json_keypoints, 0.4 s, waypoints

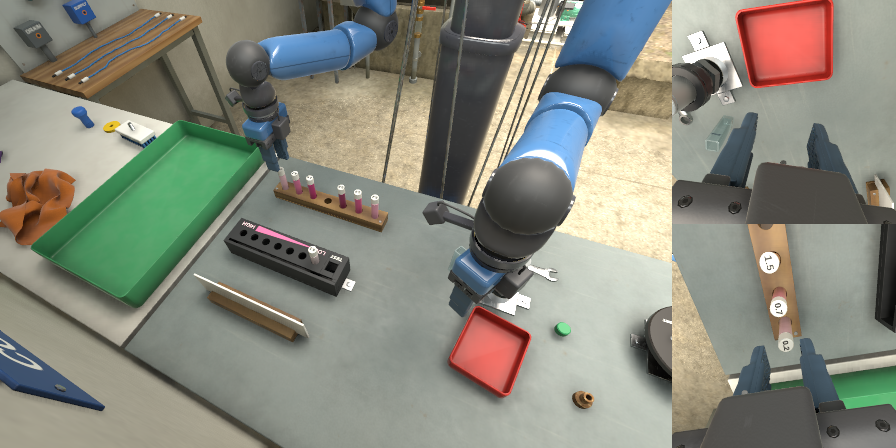R 325 -296 119, 0 0 -100, 100 8 0, 32. L 458 184 141, 0 0 -100, 92 -39 0, 50. Base. Camera 732 153 624, -48 -37 -79, -51 86 -9
{"right": {"points": [325.5, -296.1, 239.0, 299.4, -297.9, 119.1, 350.7, -293.6, 118.9]}, "left": {"points": [458.3, 183.3, 260.8, 490.5, 170.0, 140.7, 425.6, 197.2, 140.8]}, "base": [0.0, 0.0, 0.000]}

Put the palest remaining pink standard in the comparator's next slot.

{"right": {"points": [327.0, -295.6, 198.2, 301.0, -297.6, 78.2, 352.3, -293.3, 78.1]}, "left": {"points": [458.6, 183.0, 260.6, 490.9, 169.7, 140.5, 425.9, 196.9, 140.7]}, "base": [0.1, 0.0, 0.000]}
